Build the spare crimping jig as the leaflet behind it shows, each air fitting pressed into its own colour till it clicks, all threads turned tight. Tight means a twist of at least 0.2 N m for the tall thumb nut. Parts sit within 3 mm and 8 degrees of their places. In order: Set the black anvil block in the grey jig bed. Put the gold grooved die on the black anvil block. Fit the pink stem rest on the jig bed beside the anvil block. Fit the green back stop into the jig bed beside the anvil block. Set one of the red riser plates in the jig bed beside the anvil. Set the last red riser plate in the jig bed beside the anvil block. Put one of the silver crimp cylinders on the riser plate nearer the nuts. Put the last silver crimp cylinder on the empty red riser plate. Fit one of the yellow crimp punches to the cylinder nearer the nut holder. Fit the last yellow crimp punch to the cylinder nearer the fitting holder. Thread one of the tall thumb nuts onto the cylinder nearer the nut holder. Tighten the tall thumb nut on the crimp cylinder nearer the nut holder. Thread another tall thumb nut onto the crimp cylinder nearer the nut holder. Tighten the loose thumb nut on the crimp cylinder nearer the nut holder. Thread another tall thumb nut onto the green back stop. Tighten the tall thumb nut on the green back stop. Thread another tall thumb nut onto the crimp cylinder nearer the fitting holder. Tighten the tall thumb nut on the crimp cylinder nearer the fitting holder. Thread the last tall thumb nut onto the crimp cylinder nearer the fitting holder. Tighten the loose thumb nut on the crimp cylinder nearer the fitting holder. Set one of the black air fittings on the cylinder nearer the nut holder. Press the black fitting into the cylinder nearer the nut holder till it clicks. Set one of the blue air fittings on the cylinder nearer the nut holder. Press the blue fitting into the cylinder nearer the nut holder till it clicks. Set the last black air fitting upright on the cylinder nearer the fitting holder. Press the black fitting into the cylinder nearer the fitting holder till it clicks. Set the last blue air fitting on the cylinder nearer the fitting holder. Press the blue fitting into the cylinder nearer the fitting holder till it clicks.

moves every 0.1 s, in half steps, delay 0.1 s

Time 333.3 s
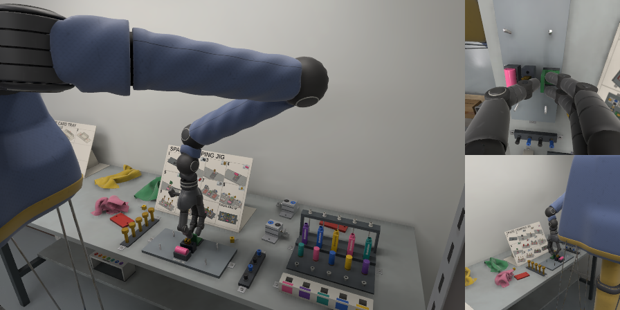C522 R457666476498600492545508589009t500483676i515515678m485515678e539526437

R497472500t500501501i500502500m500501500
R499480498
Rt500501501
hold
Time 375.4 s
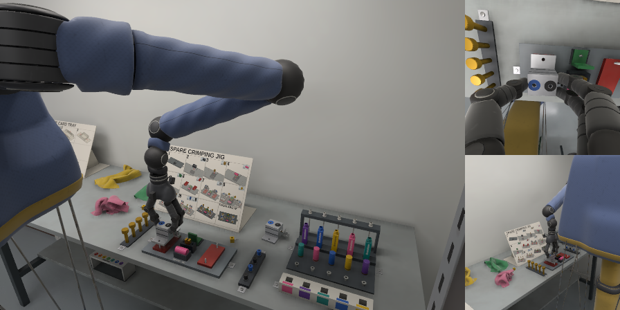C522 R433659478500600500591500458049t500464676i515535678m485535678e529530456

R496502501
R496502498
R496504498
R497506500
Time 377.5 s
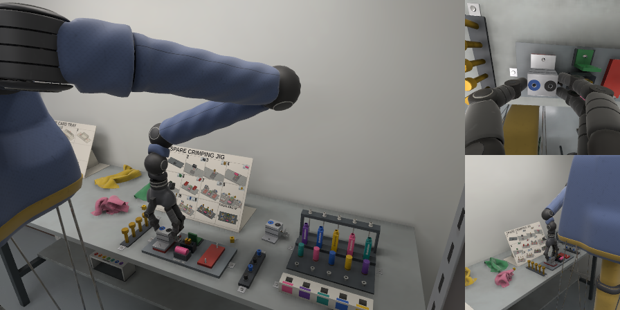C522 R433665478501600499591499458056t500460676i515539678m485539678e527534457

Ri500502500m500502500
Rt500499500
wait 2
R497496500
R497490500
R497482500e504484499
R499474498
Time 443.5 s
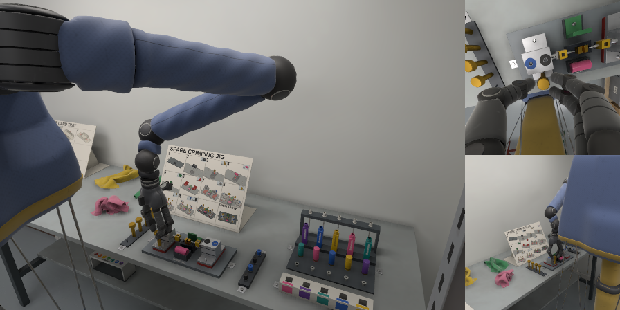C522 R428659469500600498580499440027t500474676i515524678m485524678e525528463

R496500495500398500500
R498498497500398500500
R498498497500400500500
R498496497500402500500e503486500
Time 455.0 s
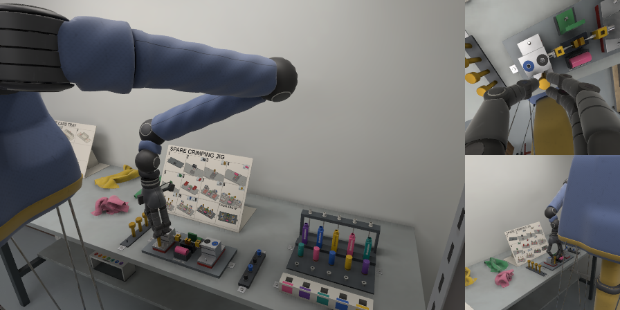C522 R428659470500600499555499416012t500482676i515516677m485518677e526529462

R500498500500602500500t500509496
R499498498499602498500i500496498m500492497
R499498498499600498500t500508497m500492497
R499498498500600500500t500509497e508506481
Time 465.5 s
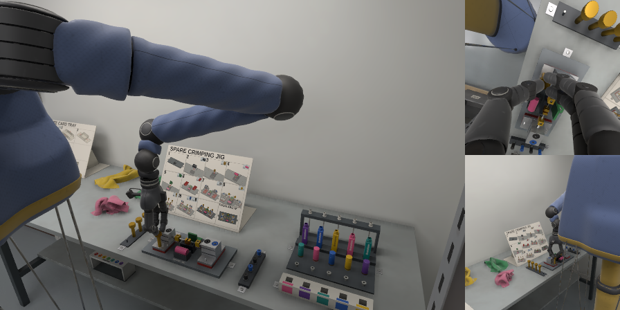C522 R427658468499600499518502598000t500492672i515511676m485517677e529540451

Ri500490496
Rt500514493i500490495m500483493
R508506497500498497500t500511495i500493497m500486495
R504506499500490497500t500499500i500503500m500495498
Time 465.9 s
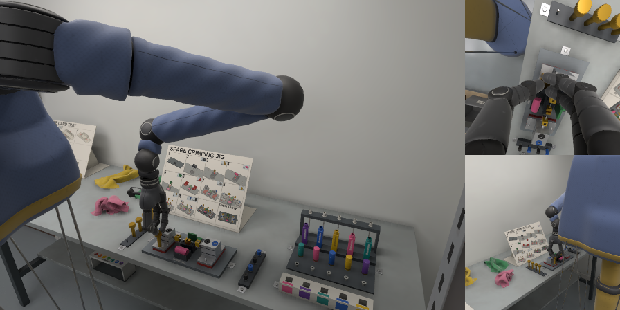C522 R427658468499600499522501597000t500492673i515509675m485517677e529540451

R504506499500476497500t500486503i500512502m500505500
R504506499500460497500t500482504i500515503m500508501e501492504
R504504499500436497500t500480505i500518504m500510502
R503504498500414497500t500479506i500511502
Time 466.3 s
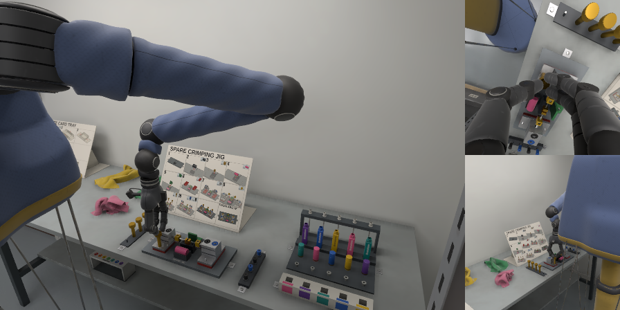C522 R428658468499600499507501600007t500488672i515516676m485519677e529539452

R499500498499402498500t500491502i500503500m500502500
R497498500500400500500t500500501i500499500e502488499
R496498501500400500500t500504499
R498496501500400500500
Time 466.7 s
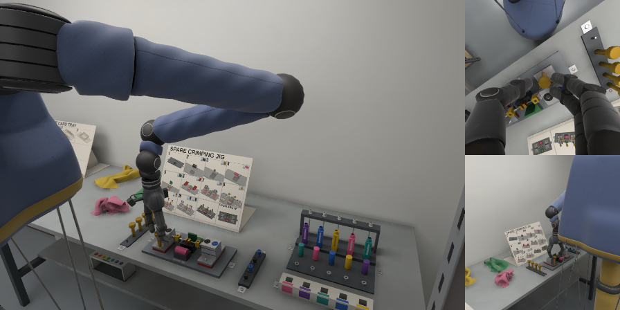C522 R429659468500600499444501583033t500470677i515526678m485525678e529538453

R498496501500400500500e504486499
R500498503500400500500t500501500
R498498501500412500500
R497498500500448500500
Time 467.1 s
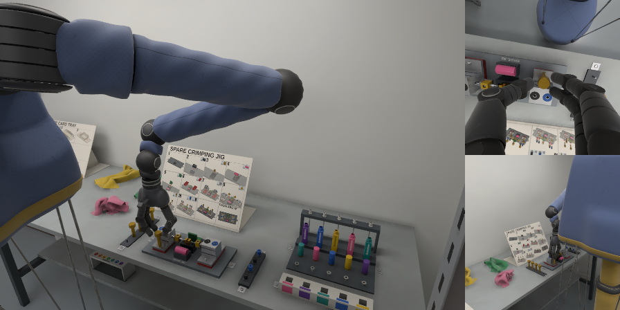C522 R429659469500600499403500525029t500473677i515525678m485525678e529535455

hold
hold
hold
hold
hold
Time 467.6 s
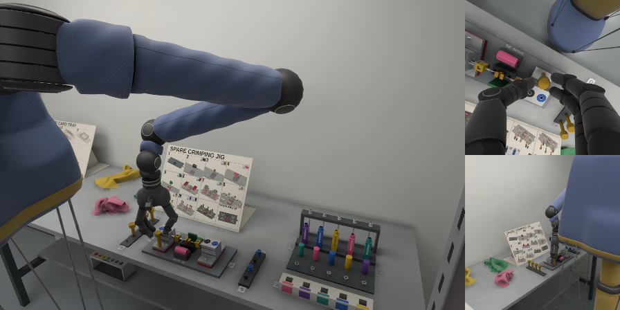C522 R429659469500600499400500502028t500474677i515525678m485525678e529535455

R499500498
hold
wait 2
Rt500505500i500495500m500496500
R497496500500504497500
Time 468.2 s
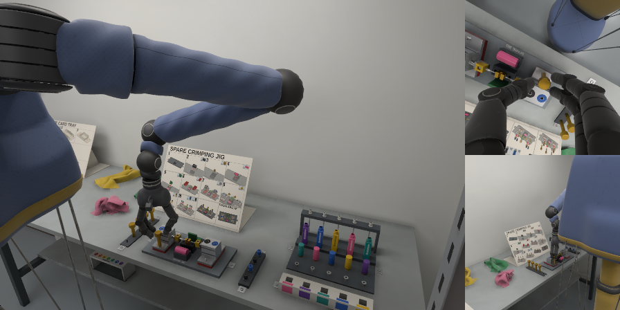C522 R429659469500600499400500502028t500474677i515524678m485525678e529535454

R497496500500510497500t500505500i500495500m500496500
R497498500500516500500t500505500i500495500m500496500
R497498500500536500500t500505500i500495500m500496500e507498490
R497498500500558500500t500505500i500499500m500496500
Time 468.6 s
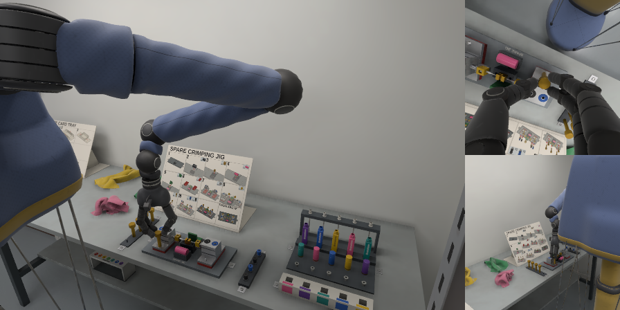C522 R429659469500600499401500511017t500480677i515519678m485520678e529536455

R497498500500578500500t500501499i500498499m500499500
R500498500502592499500t500511495i500492497m500492497e508506484
R499498498502598499500t500521490i500482493m500485494
R497498500502600499500t500527486i500477490m500479491
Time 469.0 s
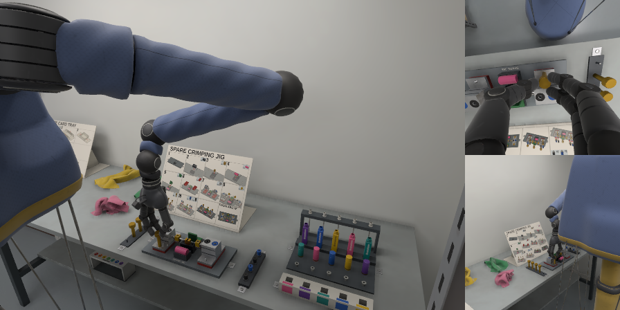C522 R429659468500600499424501565013t500483676i515518678m485518678e529537454

R498498501500600500500m500479491e508504484
R501498502502600499500i500479491m500478491
R501500502502602499500t500522490i500483492
R502504499502596499500t500515493m500484493e508512481
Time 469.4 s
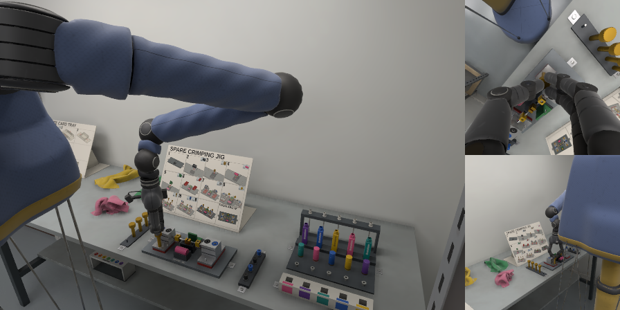C522 R428658468500600499484502599000t500492672i515512677m485516677e529538453

R504506499502562499500
R506506498502526499500t500516492i500485492m500482492
hold
Rt500517492i500485492m500480492
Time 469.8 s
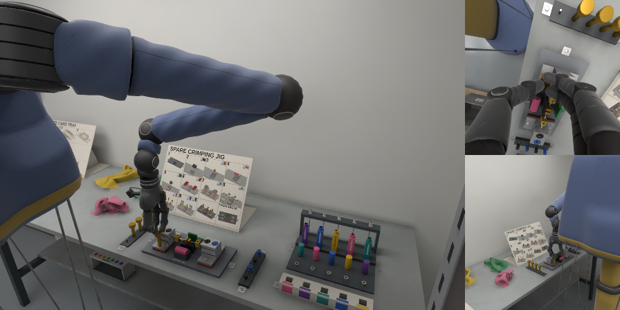C522 R427658468499600499520501598000t500492672i515510677m485517677e529539452

R507506500t500516492
R506506501500496497500t500509496i500492495m500486494
R504506502500488497500t500494502i500504499m500498499
R504506502500470497500t500483504i500513501m500506500
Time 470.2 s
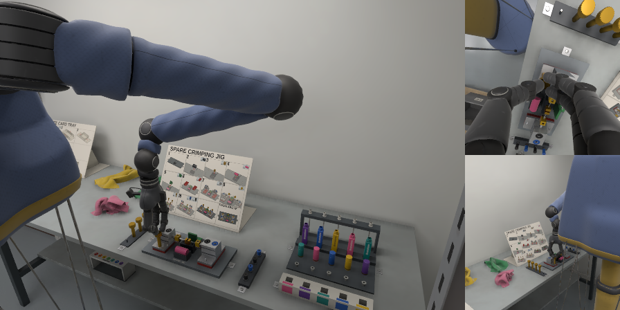C522 R427658468500600498517502599000t500492672i515510676m485517677e529539452

R504506499502452499500t500481505i500515502m500509501
R503506498502428499500t500480506i500514503m500510502e505492496
R500506497500410500500t500482505i500506501m500505501
R497498500500402500500t500496501m500501500
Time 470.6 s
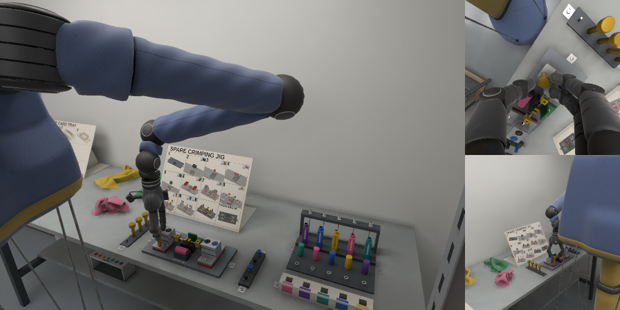C522 R429659468500600499477501597029t500473677i515524678m485525678e529539452

R497496500499400498500t500502500
R497496500500400497500t500505499i500499500e502490503
R497498502500400500500
R498498501500402500500e506484498
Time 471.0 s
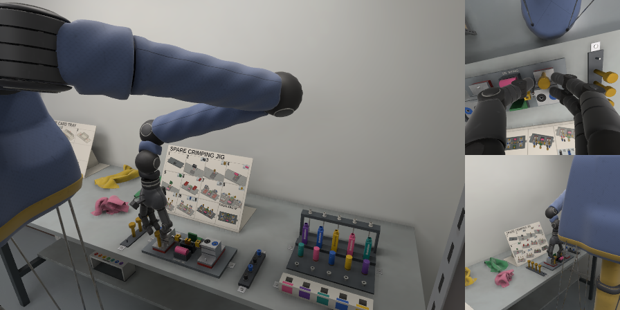C522 R429659469501600499418501558030t500473677i515525678m485525678e528537454

R500498500500402500500
R498498501500426500500
R497498500500466500500
hold
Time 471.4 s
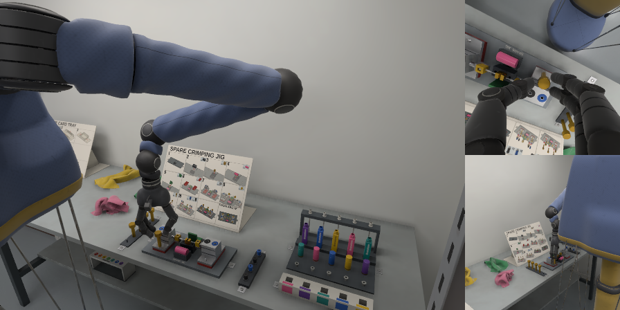C522 R429659469500600499400500502028t500473677i515524678m485525678e528535455

hold
Rt500501500i500499500
R497498500500502500500t500505500i500495500m500496500
R500498500500504500500
R500498500500510500500t500505500i500495500m500496500
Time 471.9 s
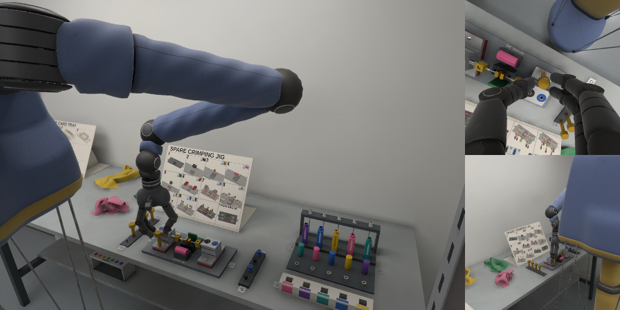C522 R429659469500600499400500502024t500476677i515522678m485523678e528535455

R497498500499516498500t500505500i500495500m500496500
R496498498499536498500t500505500i500500499m500496500
R497498500500558500500t500505500i500501500m500496500e506502488
R499498498500578500500t500500499m500496500
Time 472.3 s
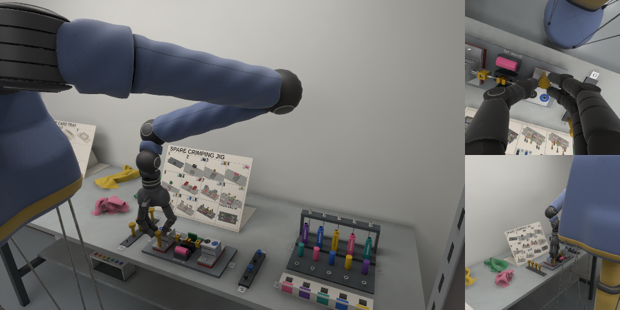C522 R429659469500600498402501522016t500481677i515519678m485519678e528536455

R499498498500592500500t500506498i500495499m500497499
R498498497502598499500t500516493i500485495m500490496e506506485
R498498497502600499500t500525488i500478491m500483492
R496498498502598499500t500527486i500476490m500481491
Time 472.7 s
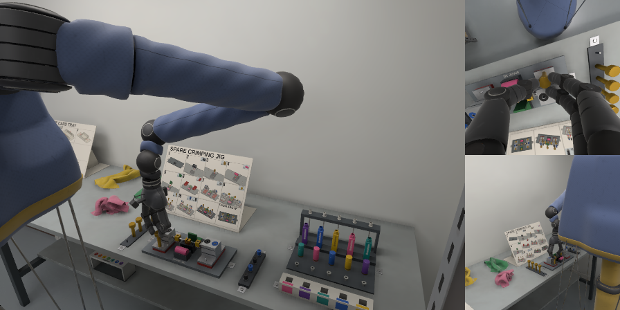C522 R429659468500600499436501577012t500483676i515519678m485517678e529537453

R497498500500600500500m500481492e506506485
R497500500500602500500
R497504500502596499500t500518492i500483493m500485494
R502506499502562499500i500484492m500484493
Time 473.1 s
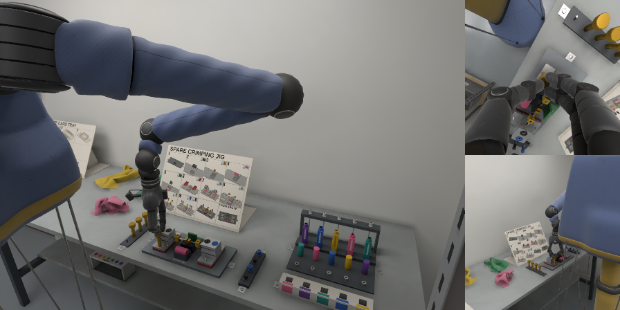C522 R428658468500600498502502600000t500492672i515514677m485514676e529538453

R502506499502526499500t500516492i500483492m500483493
hold
Rt500517491i500482491m500482492
Ri500483491
R502506499502496499500t500509495i500489494m500488495
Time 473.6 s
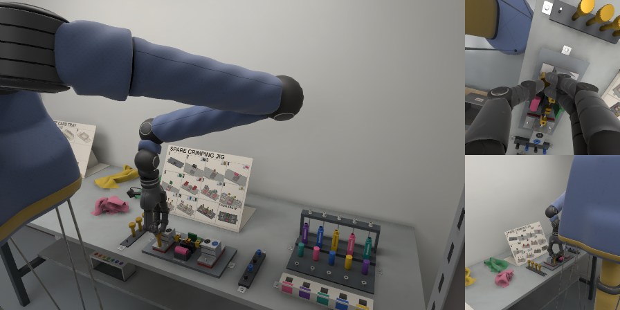C522 R428658468500600498519502598000t500492672i515514677m485515677e529540452

R500506500502488499500t500494501i500501498m500500499
R498506501499472498500t500483504i500509500m500509501e501498502
R500504500499452498500t500481505i500511501m500511501
R500504500502428499500t500479506i500512502m500512502e502496496
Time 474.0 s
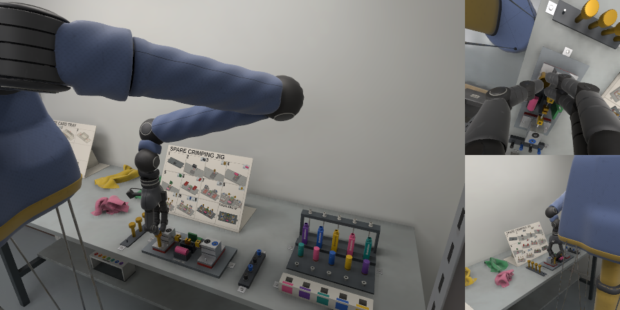C522 R428658468500600498509502600003t500490671i515515676m485515676e529539453

R500504497502410499500t500482505i500506501m500505501
R499498498500402500500t500496502i500502501e505490496
R497498500500402500500t500502500i500499500m500499500
R497498500500402500500t500505499i500499500m500499500e506486498
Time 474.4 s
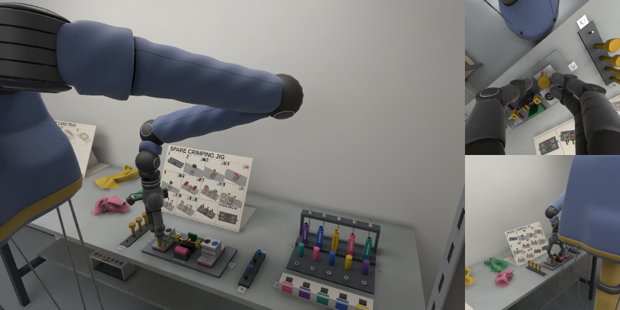C522 R429659469500600499451501587034t500469677i515526678m485526678e529538453

R498498501500402500500
R500496503500400500500
R498498501500402500500e503488498
R497498500500426500500
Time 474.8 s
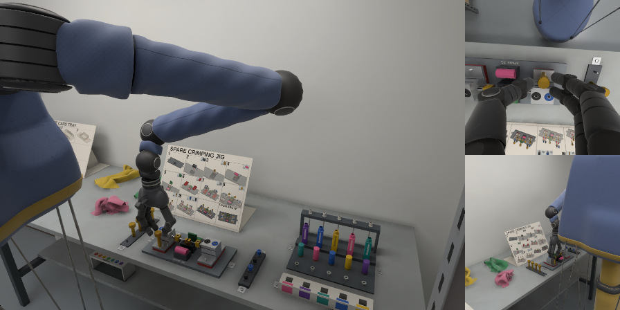C522 R429659469500600499406500534029t500473677i515525678m485525678e529536454

R497498500499464498500
hold
R497498500500500500500
hold
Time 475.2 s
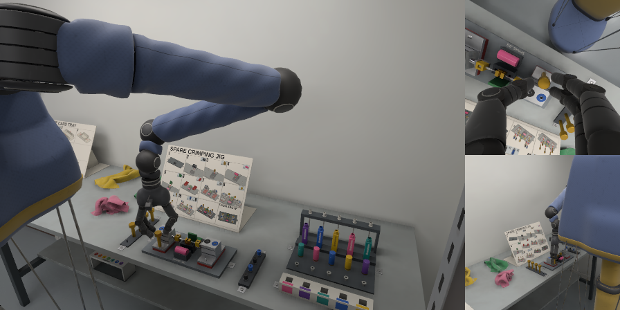C522 R429659469501600499400501501029t500473676i515525678m485525678e528535456

hold
hold
R497498500500504500500t500505500i500495500m500496500
R499498498500506500500
